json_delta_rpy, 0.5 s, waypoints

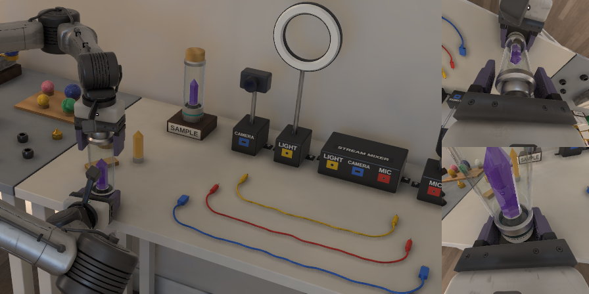R 428 28 22, 55 82 -14, 83 -56 0, 59. L 430 31 154, 1 0 -100, -84 54 0, 70. Base. Camera 216 -1191 828, 33 81 -48, 94 -34 6

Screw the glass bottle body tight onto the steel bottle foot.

{"right": {"rotation": {"roll": 0.0, "pitch": 0.0, "yaw": -0.1}, "grip": 0.73}, "left": {"position": {"x": 0.5, "y": 0.8, "z": 0.0}, "rotation": {"roll": 0.0, "pitch": 0.1, "yaw": 17.4}, "grip": 0.31}, "base": {"forward": 0.0, "left": -0.1, "turn_left": 0.0}}
